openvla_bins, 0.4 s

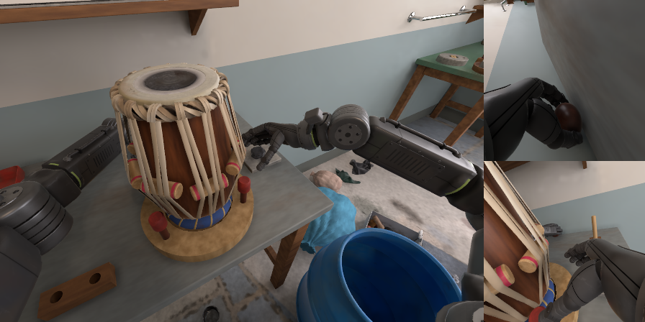R 20 -20 465, -76 63 17, -37 -63 68, 81, tips 13 -11 103, 18 89 104, 3 90 105, -10 90 102, -24 88 85. L -326 -113 743, -49 -3 87, -80 41 -44, 45, tips 13 -10 105, 18 -66 105, 3 -69 105, -10 -61 102, -23 -62 92. Base. Head -14 43. Camera 1164, 0 -73 -68

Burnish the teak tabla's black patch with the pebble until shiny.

128 128 128 128 128 128 255 128 128 128 128 128 128 128 128 128 128 128 128 128 128 128 131 129 121 128 128 128 97 128 128 128 128 128 128 128 128 128 128 128 128 128 128 128 128 128 128 128 128
